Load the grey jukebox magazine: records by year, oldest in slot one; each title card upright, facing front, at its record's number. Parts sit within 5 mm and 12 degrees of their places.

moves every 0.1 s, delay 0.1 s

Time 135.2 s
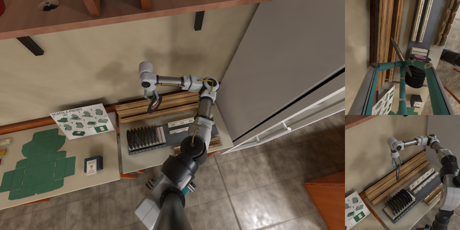C564 R465720386502600497493497400000t500496698i506504700m496502699e550664371 E451564

R518519458497474500500
R517521458497473500500
R515522458497473500500
R512523459497473500500
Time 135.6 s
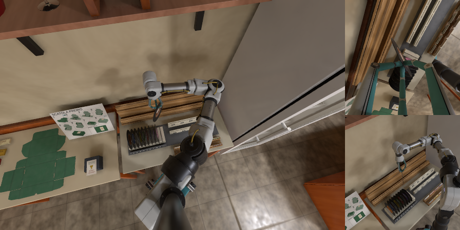C564 R471726374504600495521495402000t500496698i506504700m496502699e558663369 E451564

R510525460497474501500
R507528460497474501500
R504532460497474501500
R500537460497475501500
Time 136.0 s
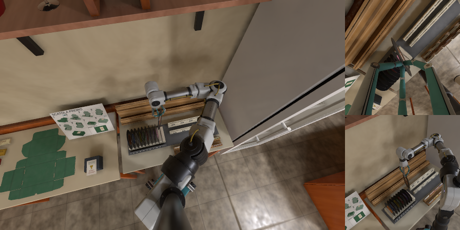C564 R474736360505600493551492414000t500496698i506504700m496502699e562665367 E451564

R497543464498478501500
R495547469498483501500
R495541479499489501500
R497532487
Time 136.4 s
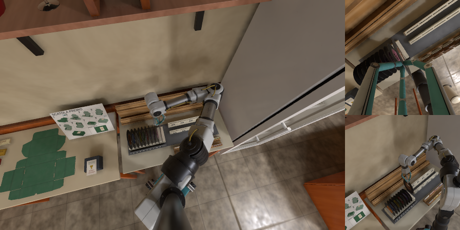C564 R473748351505600492566491426000t500496698i506504700m496502699e560670367 E451564

R498522493500497500500
R500514497
R500509498
R500506498
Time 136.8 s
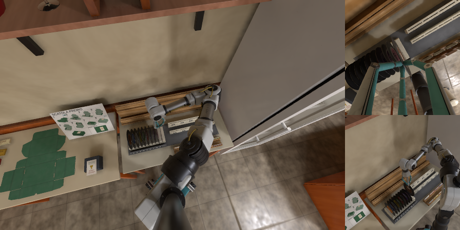C564 R472755350506600492569490428000t500496698i506504700m496502699e558674367 E451564

R500504498
hold
R500501499
hold
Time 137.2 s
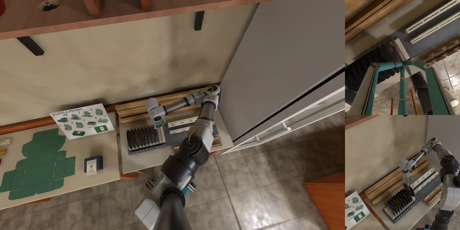C564 R473757349506600492569490428000t500496698i506504700m496502699e558674367 E451564

hold
hold
R498501497500498500500
R496502496500496499500
R496504496500495499500
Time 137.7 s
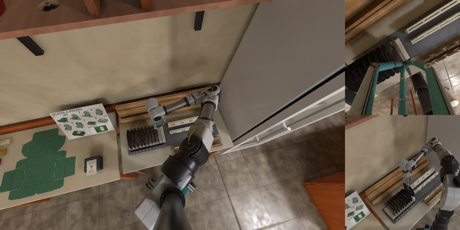C564 R472758349506600492570490429000t500496698i506504700m496502699e558675367 E451564

R497504497
R499504498
R500505498
R500508498
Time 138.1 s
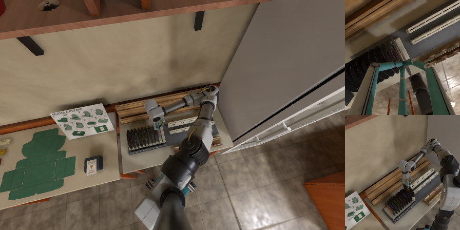C564 R472759349507599492572490431000t500496698i506504700m496502699e556676367 E451564

R500512498
R500519498
R501525498
R500528498
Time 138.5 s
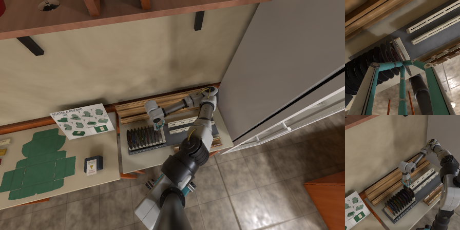C564 R472764349507599492572489431000t500496698i506504700m496502699e556678367 E451564

R500528498
R500523499
R500517498
hold
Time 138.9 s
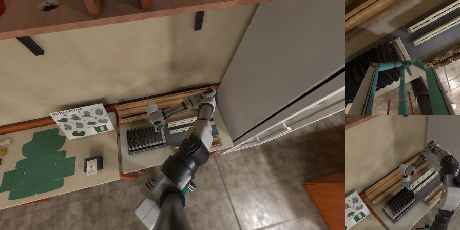C564 R472772349507599492572489432000t500496698i506504700m496502699e555681366 E451564

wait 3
Rt500509497i487492495m512493495
Rt500501500i500500501m500500501
R501499498t500499500i501501500m499500500
R501497498t500499499m499501499
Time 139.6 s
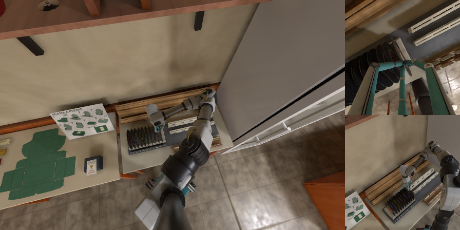C564 R471774349507599492572490432001t500495699i507505701m495503700e555682366 E451564

R500490498t500498499i501501499m499501499
R501481499500501500500t500498500m498501500
R508469499501504500500t500492500i507504499m493504500
R517464499501507500500t500486501i511506500m488507501
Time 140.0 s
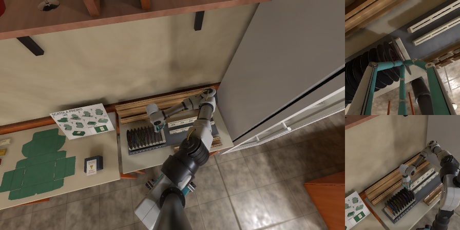C564 R472771349507599492572490431005t500492698i509506700m492504699e555681366 E451564

R527471499502514500500t500488501
R532484498502520499500m494504500
R533496498502524499500i501500500
R531503498502526499500t500499500
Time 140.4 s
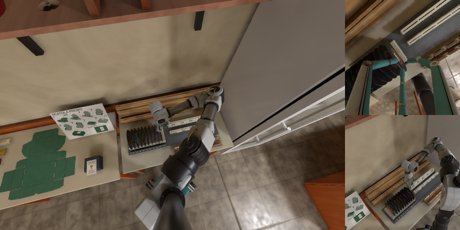C564 R479763349506600493561491421031t500478699i519512700m481511699e563674365 E451564

R529506499503526499500
R528508498503527499500
R527509498503527499500
R527509498503527500500
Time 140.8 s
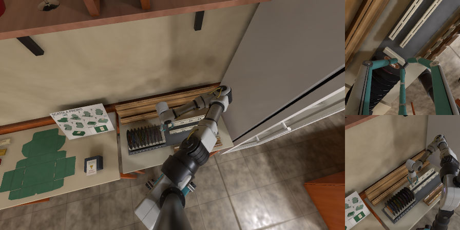C564 R488765349505600495536493407032t500477699i520511700m480511699e571668362 E451564

R526509499503527500500
R526510499502527500500
R526511499502527500500
R526511499502527500500
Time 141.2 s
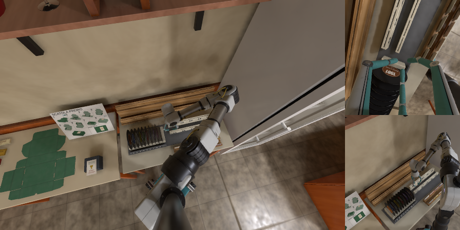C564 R496768350504600496508496400032t500477699i520511700m480511699e577663359 E451564

R525511499502526500500
R525512498502526500500
R524513498502527500500
R524514499502527500500
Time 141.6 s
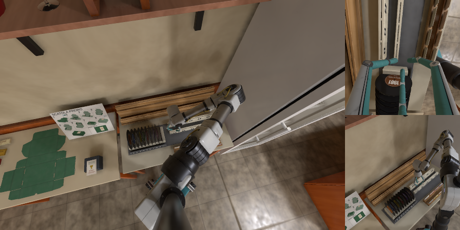C564 R504772350503600497480498402032t500477699i520511700m480511699e582657356 E451564

R524515498502527501500
R523516499502527501500
R522519498502527501500
R521521499502527501500
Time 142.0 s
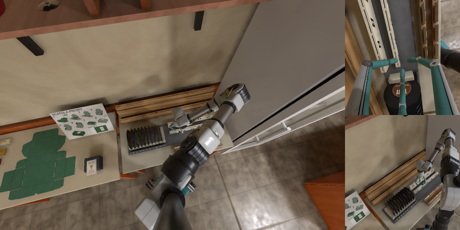C564 R511777350501600498452499412032t500477699i520511700m480511699e585653353 E451564

R519526498501525501500
R517530498501522501500
R512530498501517500500
R507526498501511500500
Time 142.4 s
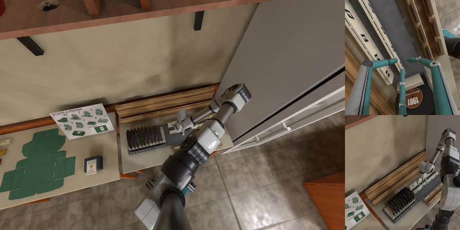C564 R517786350500600500431500428032t500477699i520511700m480511699e585653353 E451564

R503517498
hold
hold
R500500499
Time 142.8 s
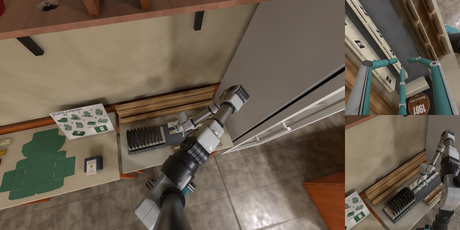C564 R518791350500600500426500433032t500477699i520511700m480511699e584656354 E451564

hold
hold
B497502496
B487507484
B473514468
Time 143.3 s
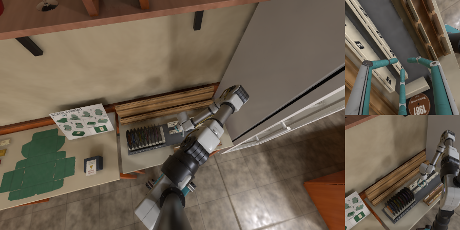C564 R518792349500600500426500433032t500477699i520511700m480511699e584656353 E451564

B460521453
B453526444
B450528441
B453526444
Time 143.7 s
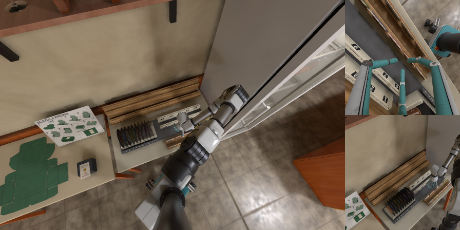C564 R516791348500600500426500433032t500477699i520511700m480511699e578656356 E451564

B461521453
B473514467
B487506485
hold
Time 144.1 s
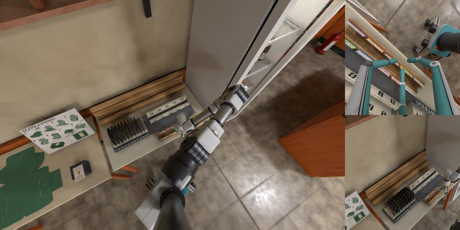C564 R517791352500600501426501433032t500477699i520511700m480511699e583657358 E451564

hold
hold
hold
hold
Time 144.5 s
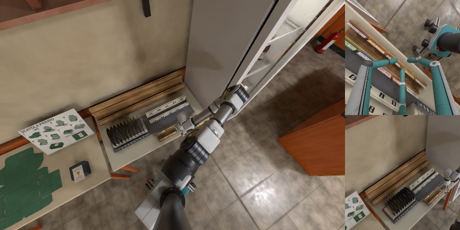C564 R518792350500600500426500433032t500477699i520511700m480511699e584656353 E451564

hold
hold
hold
hold
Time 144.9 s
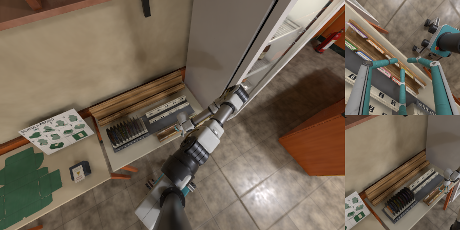C564 R518791350500600500426500433032t500477699i520511700m480511699e584657354 E451564

hold
R504499504
R510499511500498500500
R520500523500494500500
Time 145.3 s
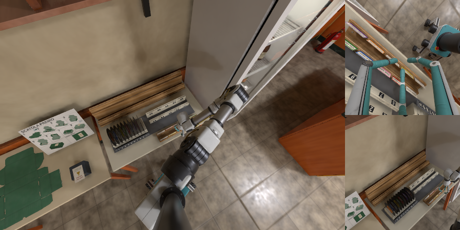C564 R518791351500600500426500433032t500477699i520511700m480511699e584656354 E451564

R529501533500488500500
R536503541500484500500
R539506544500481500500
R535513540500482500500
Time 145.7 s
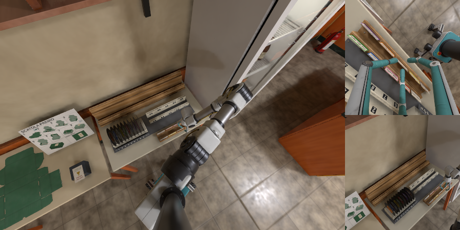C564 R527792361500600500435500424032t500477699i520511700m480511699e586651352 E451564

R528519533500485500500
R518521522501490500500
R511519511501494500500
R505513504
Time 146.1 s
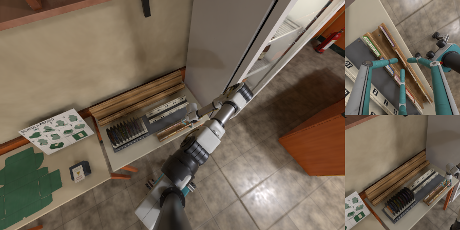C564 R535799371500600500448500415032t500477699i520511700m480511699e586651352 E451564

hold
hold
hold
hold
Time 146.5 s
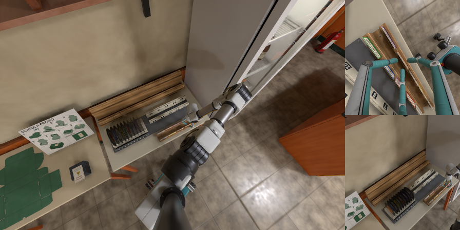C564 R536801372500600500449500414032t500477699i520511700m480511699e585652353 E451564

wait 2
R500504498t500505500i495497500m504498500
R500510499
R500516499t500505500i495497500m504498500
R500518500t500505500i495497500m504498500
R500516499t500505500i495497500m504498500
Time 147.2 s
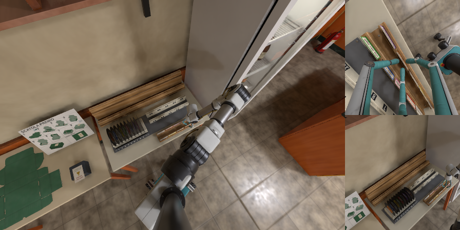C564 R536803372500600500449500414022t500483699i515508700m484509699e585655353 E451564

R500512498t500505500i495497500m504498500
Rt500505500i495497500m504498500
Rt500505500i495497500m504497500
Rt500505500i495497500m504497500
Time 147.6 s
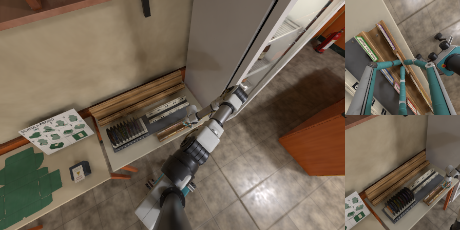C564 R536808372500600500449500414008t500490699i508505700m489507699e583658354 E451564

Rt500499500i499499499m504497500
Rt500499500m504498500
Rm505498500
Rt500502499i497499499m502500499
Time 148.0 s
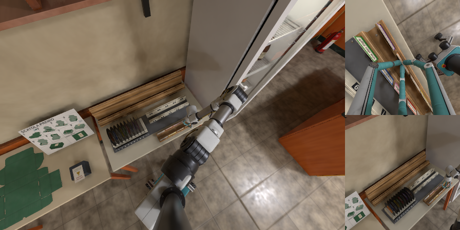C564 R536808372500600500449500414004t500491700i507504700m493503700e583658354 E451564

R500499499t500506498i492496497m506497497
Rt500510497i487493495m511494495
Rt500510496i485492494m513493494
R500498499
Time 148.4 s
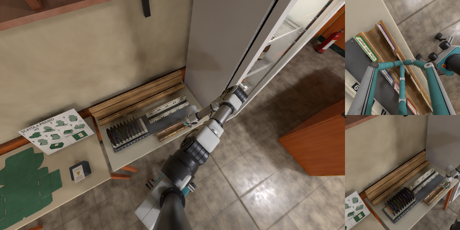C564 R536808372500600500449500414000t500494699i506503699m495502699e583659354 E451564

R500496499m513493494
R500489499t500509497i485491494
R499480499
R494465500
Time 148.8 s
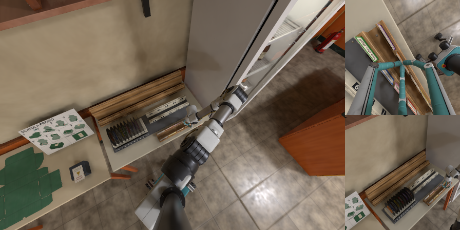C564 R536807372500600500448500414000t500494698i506503699m496502699e584658354 E451564

R487453501
R472449505
R458452508499500499500
R444461512499499498500
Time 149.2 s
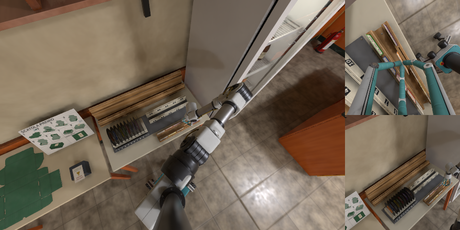C564 R533796373500600500448500414000t500494698i506503699m495501699e585650352 E451564

R436471514
R432478515500499497500
R430484516
R429487516500500497500
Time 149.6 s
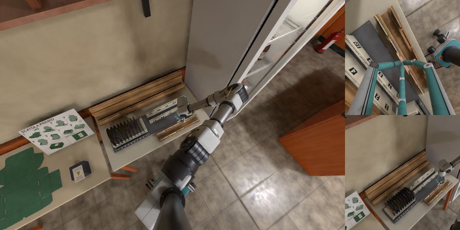C564 R515786377502600500449501414000t500494698i506503699m495501699e582656355 E451564

R428490516e457549521
R428492516500500498500
R428494516500499498500
R428495516500499498500
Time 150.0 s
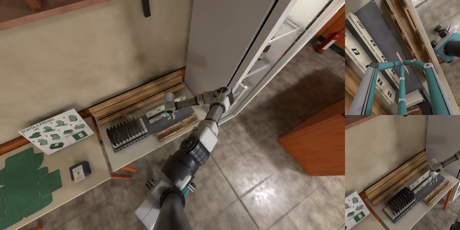C564 R493783382504600499449502414000t500494698i506503699m495501699e571672361 E451564

R427497517501499498500
R428500516501500498500
R429503516501500498500
R435507514
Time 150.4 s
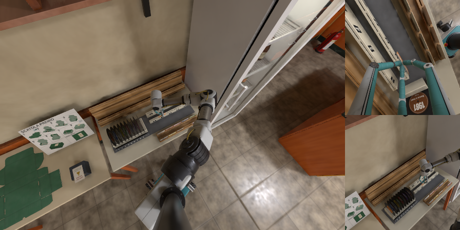C564 R471782388507600499450503413000t500494698i506503699m495501699e552685366 E451564

R443511512
R459514508500500499500
R474515505
R487511502
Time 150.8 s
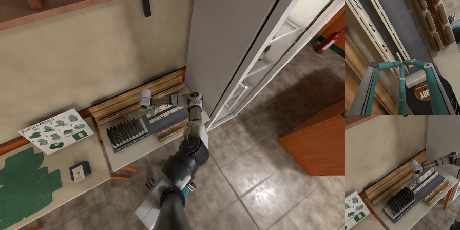C564 R454785392508600499450503414000t500494698i506503699m495501699e534693367 E451564

hold
hold
hold
hold
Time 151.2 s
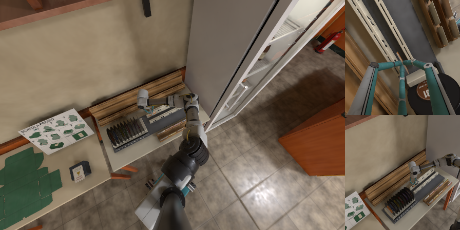C564 R450788393509600499450503414000t500494698i506503699m495501699e529695366 E451564

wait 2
R497499503
R494500508500499499500
R489501515
R487502519500499498500e475499501
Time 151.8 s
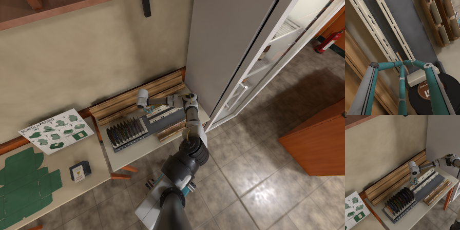C564 R449789395509600499450504413000t500494698i506503699m495501699e527695366 E451564

R487501520
R489502517
R493503512
R496505505i486491494m513495495
